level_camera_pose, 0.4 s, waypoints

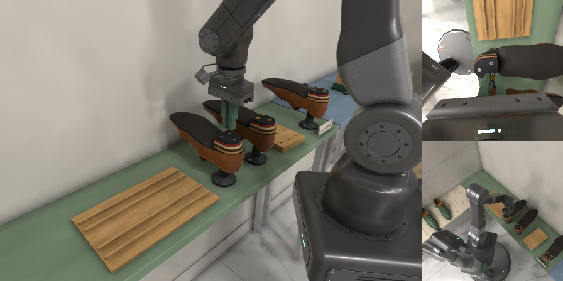R 46 342 671, 0 100 0, -70 0 71, 10. Camera 519, 0 50 86, 100 0 0
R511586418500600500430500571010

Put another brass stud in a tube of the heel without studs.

R512589418500600500430500571000
